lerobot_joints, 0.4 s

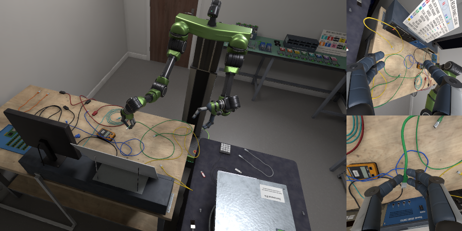R joints 5 45 69 -40 -107 -107, 701 -331 1039, 0 4 -100, 3 100 4, 5, tips 0 -10 144, 12 12 146, -12 12 147. L joints 10 25 120 69 -80 123, 645 136 1235, 62 -47 -63, 11 -75 66, 84, tips 0 51 145, 12 -50 147, -12 -50 147. Torso joints 659. Base. Camera 1511 200 2107, -68 -19 -70, -34 94 8
{"right_j1.pos": 4.6, "right_j2.pos": 45.0, "right_j3.pos": 68.9, "right_j4.pos": -39.5, "right_j5.pos": -106.8, "right_j6.pos": -107.4, "right_grip.pos": 4, "right_thumb_x.pos": 0.0, "right_thumb_y.pos": -10.3, "right_thumb_z.pos": 143.6, "right_index_x.pos": 11.5, "right_index_y.pos": 12.2, "right_index_z.pos": 145.9, "right_middle_x.pos": -11.5, "right_middle_y.pos": 12.0, "right_middle_z.pos": 146.8, "left_j1.pos": 9.9, "left_j2.pos": 24.6, "left_j3.pos": 119.7, "left_j4.pos": 69.0, "left_j5.pos": -79.7, "left_j6.pos": 122.7, "left_grip.pos": 66, "left_thumb_x.pos": 0.0, "left_thumb_y.pos": 51.2, "left_thumb_z.pos": 145.4, "left_index_x.pos": 11.5, "left_index_y.pos": -49.7, "left_index_z.pos": 146.7, "left_middle_x.pos": -11.5, "left_middle_y.pos": -49.7, "left_middle_z.pos": 146.7, "t1.pos": 658.9, "forward.pos": 0.0, "left.pos": 0.0, "turn_left.pos": 0.0}

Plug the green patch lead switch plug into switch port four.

{"right_j1.pos": 20.3, "right_j2.pos": 40.9, "right_j3.pos": 81.1, "right_j4.pos": -30.8, "right_j5.pos": -101.7, "right_j6.pos": -112.9, "right_grip.pos": 0, "right_thumb_x.pos": 0.0, "right_thumb_y.pos": 0.8, "right_thumb_z.pos": 138.6, "right_index_x.pos": 11.5, "right_index_y.pos": 3.2, "right_index_z.pos": 141.8, "right_middle_x.pos": -11.5, "right_middle_y.pos": -1.1, "right_middle_z.pos": 141.8, "left_j1.pos": 9.8, "left_j2.pos": 24.6, "left_j3.pos": 119.7, "left_j4.pos": 68.9, "left_j5.pos": -79.7, "left_j6.pos": 122.7, "left_grip.pos": 67, "left_thumb_x.pos": 0.0, "left_thumb_y.pos": 51.4, "left_thumb_z.pos": 145.4, "left_index_x.pos": 11.5, "left_index_y.pos": -50.1, "left_index_z.pos": 146.7, "left_middle_x.pos": -11.5, "left_middle_y.pos": -50.1, "left_middle_z.pos": 146.7, "t1.pos": 658.9, "forward.pos": 0.0, "left.pos": 0.0, "turn_left.pos": 0.0}
